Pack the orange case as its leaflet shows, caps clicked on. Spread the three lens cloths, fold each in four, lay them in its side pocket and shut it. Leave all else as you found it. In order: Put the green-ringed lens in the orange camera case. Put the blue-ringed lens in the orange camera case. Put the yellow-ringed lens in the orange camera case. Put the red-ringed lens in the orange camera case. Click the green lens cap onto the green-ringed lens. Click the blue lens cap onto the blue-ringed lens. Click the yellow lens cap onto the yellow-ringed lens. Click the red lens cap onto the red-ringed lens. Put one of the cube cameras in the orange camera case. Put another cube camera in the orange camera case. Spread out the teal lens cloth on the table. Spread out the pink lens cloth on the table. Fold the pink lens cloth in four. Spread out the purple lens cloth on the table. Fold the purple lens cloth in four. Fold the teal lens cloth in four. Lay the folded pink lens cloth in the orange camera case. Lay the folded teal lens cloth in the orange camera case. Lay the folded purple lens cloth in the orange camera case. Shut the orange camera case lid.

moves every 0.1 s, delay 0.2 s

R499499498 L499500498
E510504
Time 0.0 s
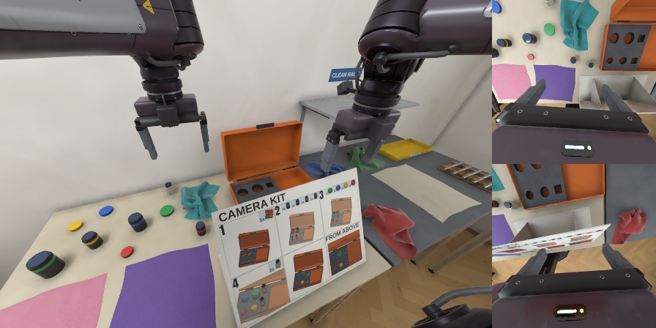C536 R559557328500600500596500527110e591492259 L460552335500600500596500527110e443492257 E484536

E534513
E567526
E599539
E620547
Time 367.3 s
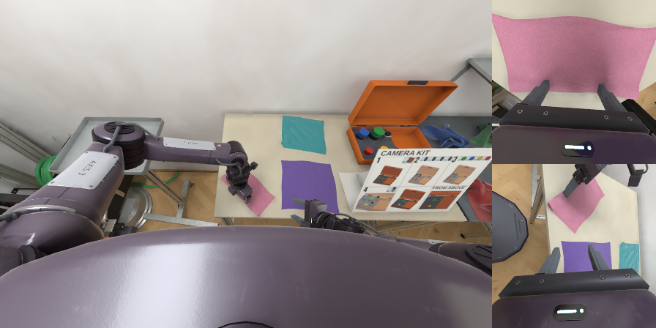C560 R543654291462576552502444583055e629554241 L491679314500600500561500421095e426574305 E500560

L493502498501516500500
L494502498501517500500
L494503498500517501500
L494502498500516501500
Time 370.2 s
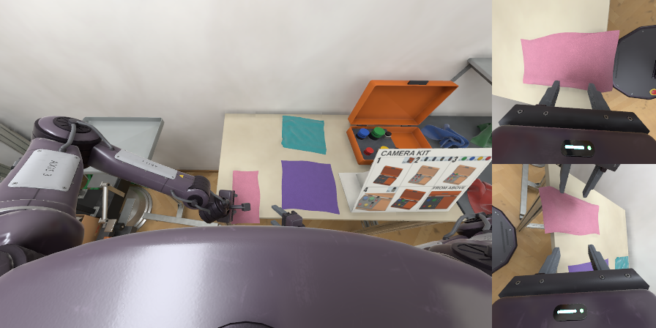C560 R523661286460565565501430571055e617584255 L487670298525589538493541409055e405567299 E500560

R491505494506500500500 L502495489510502492500e490521486
R492506492506500500500e489517492 L500495488510502493500e480536470
R492506491507500500500e490516487 L498495488511502493500e484539467
R492507490507500500500e489516484 L497497487513501494500e495539470
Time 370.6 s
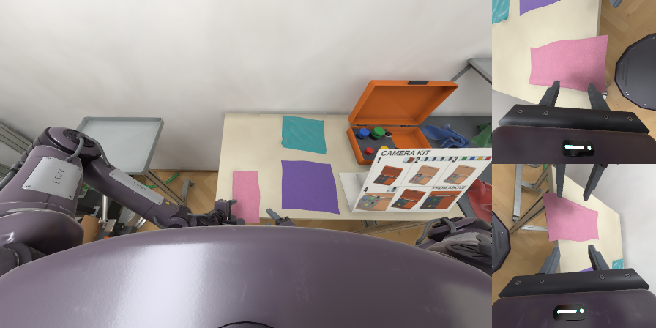C560 R519664283460559570501424565055e611593253 L487669293535580549495554416055e400575293 E500560

R493508490508500500500e489517482 L498499486515501495500e504540472
R493508490509500500500e488516480 L499501485517501496500e508540470
R493508490509500499500e487516479 L498504484517500498500e509539466
R493509491508500499500e487514479 L497505482517500499500e505535459
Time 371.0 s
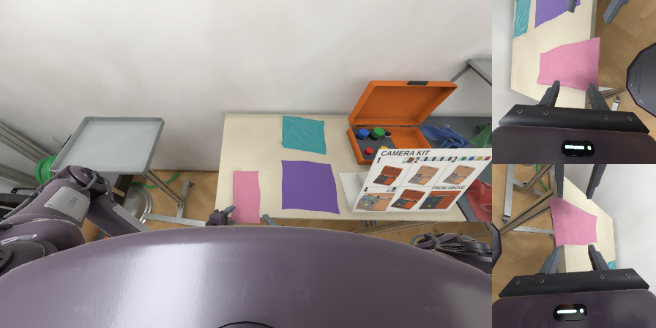C560 R516668280460550577501416555055e606601246 L486669287542565563498570429055e401592280 E500560

R493511493508500500500e487512480 L497505482517500499500e497529448
R495513496508500500500e487511482 L497508484516500500500e496523445
R497516499507500500500e487510483 L496512487515500500500e501518450
R498516502506500500500e488508485 L498515493513500499500e506515461
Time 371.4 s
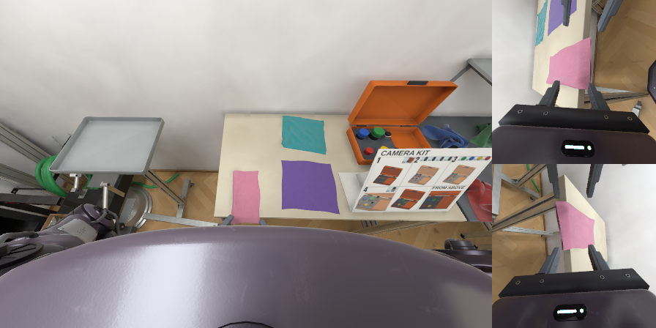C560 R513673277460540582500410544055e600606237 L484672280542547577498586449055e401605259 E500560

R499514503504500500500e490506486 L501519500510500500500e511512473
R500510502503500500500e493503489 L502517503506500500500e511509483
R500506501e496502492 L501511502503500500500e507505489
R500503500501500500500e498501495 L500506501502500500500
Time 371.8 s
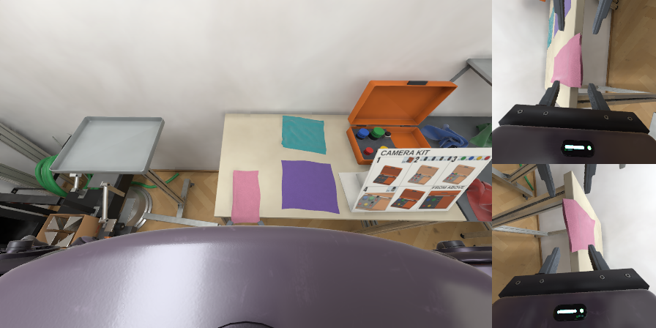C560 R512679279460534585500407537055e595609231 L484679279542534584499593463055e405611246 E500560

R500501500
hold
hold
hold
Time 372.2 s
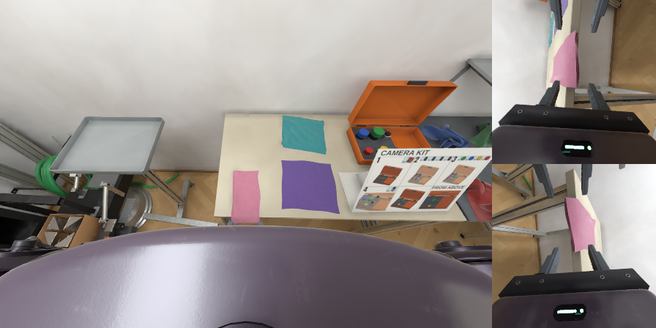C560 R512680279460533586500407536055e595609230 L484681279542533585499594465055e406611245 E500560

hold
hold
R501499500 L501500500
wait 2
R498500505 L503500505e499500497
R495500510 L506500510499499499500e498499495
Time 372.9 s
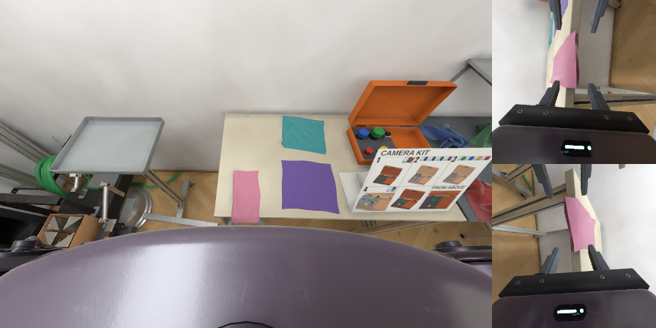C560 R513680279460533586500407536055e595609230 L484681279542533585499593464055e406611245 E500560

R494499512 L507500511e499500496
R495499511 L506500511e500500499
R496500510 L505499511
R496500510500500500496 L504499509500500500496e499500499
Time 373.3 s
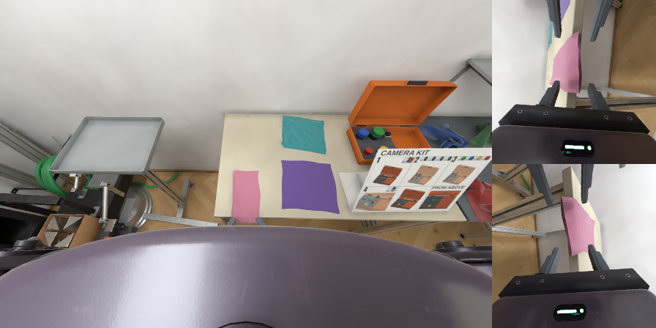C560 R510679284460533586500407536055e594610232 L487681284542533585500593464055e406611244 E500560

R496500508 L503500507e499500496
R497499505500500500493 L503500506500500500492e499500497
R498499504 L502499504e500500499
R499499503500500500486 L502499503500500500485
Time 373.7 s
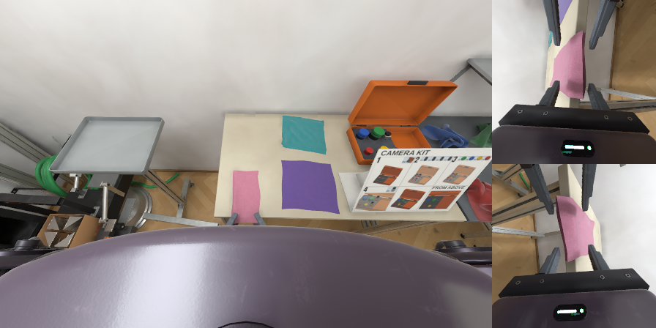C560 R509679288460533586500407536055e593611234 L489681288542533585500593463055e405611243 E500560

L501498501
R499499499500500500492 L500498499500500500478
R499499498 L500498498
R499498498500500500492 L500497497501500500489
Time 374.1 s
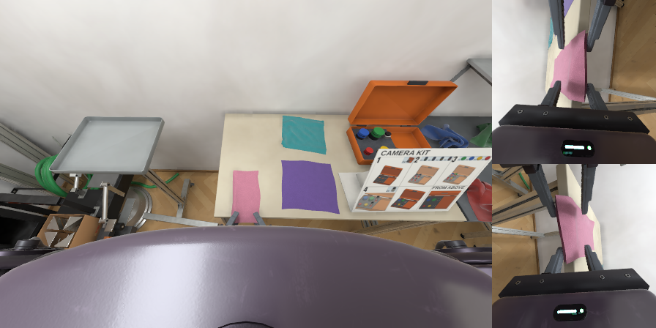C560 R508679288460533585500407537033e593611234 L489680289542533585500593463036e405611243 E500560

R500499497 L500497497
R500499498500500500493 L500497498500500500490
R500499497 L499498498500500500490
R500499498500500500493 L499498498500500500496
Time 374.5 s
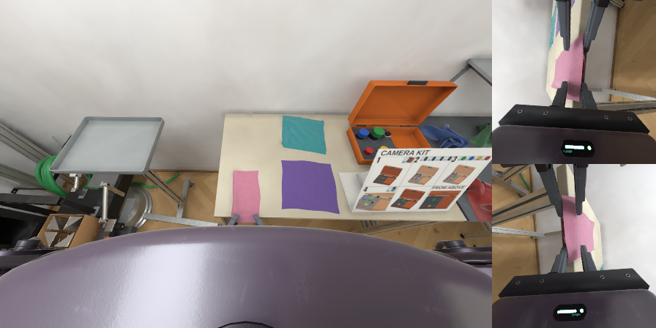C560 R508679288460534585500407537019e593611234 L489679288542533585500593464015e405611243 E500560

R500500497 L500499497
R500500498501500500496 L501499497500500500492
R500500498 L501500498
R500500498500500500495 L500501498500500500495
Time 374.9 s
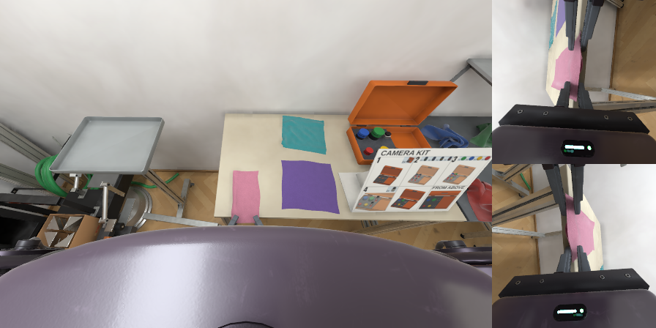C560 R508679287460533585500407536005e593611233 L489679287542533585500593463004e405611242 E500560

R500501498
R500504498499500500500
L500503498
hold
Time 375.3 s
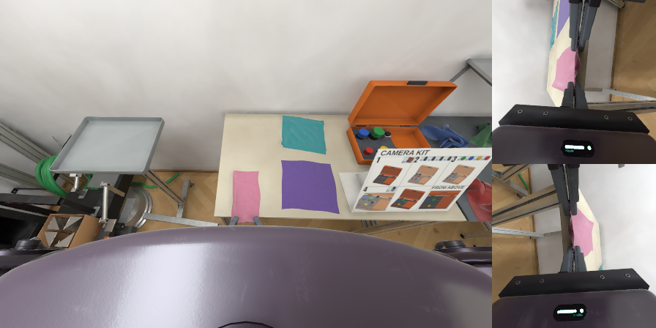C560 R508679287460532586501406535002e593611233 L489679287542532585500593464002e405611242 E500560

hold
hold
R501502499496500499500 L500502499497501501500
R501501500494500499500 L500501500495501501500
R500500501493500500500 L500500501493500500500
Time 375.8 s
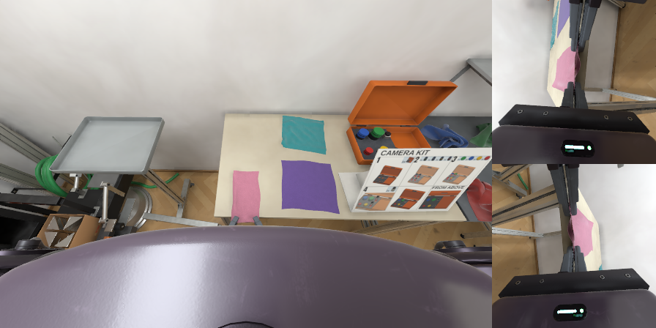C560 R508678287460533586501407536002e593611234 L489678287542533585500593464002e405611243 E500560

R500498502492500500500 L500497503492500500500
R501495504491500500500 L500495505491500501500
R501493506489500500500 L500494506489501501500
R500492507488500500500 L500492506488500500500
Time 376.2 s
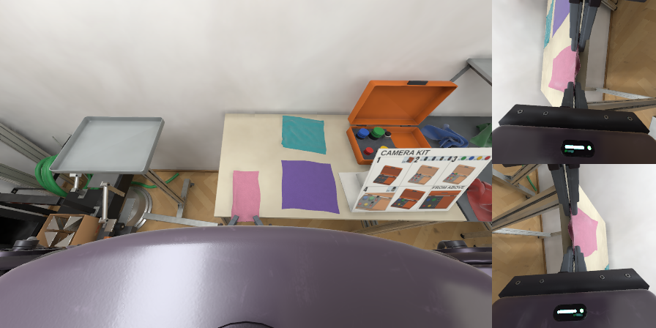C560 R508677288460543581501412547002e598608235 L489677288542543580499588453002e400608245 E500560

R500492507488500500500 L500491507488500500500
R500492505488500500500 L500492505488501500500
R500492504488500500500 L500492505488500500500
R500492505488500500500 L500492504487500500500
